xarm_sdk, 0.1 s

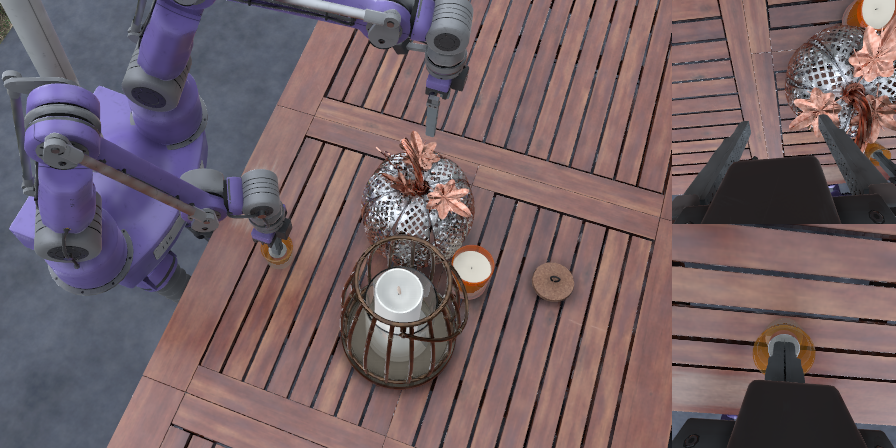R 266 -15 51, 0 0 -100, 0 -100 0, 0. L 508 264 277, 0 0 -100, 0 -100 0, 80. Camera 659 -505 1410, -20 39 -90, 93 36 -5
right.set_servo_cartesian([265.5, -14.9, 50.9, -180.0, -0.2, -0.1])
right.set_gripper_position(0)
left.set_servo_cartesian([508.3, 264.5, 277.5, -180.0, 0.0, 0.0])
left.set_gripper_position(850)

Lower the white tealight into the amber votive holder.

right.set_servo_cartesian([265.5, -14.8, 39.5, -180.0, 0.0, 0.0])
left.set_servo_cartesian([508.2, 264.5, 277.4, -180.0, 0.0, 0.0])
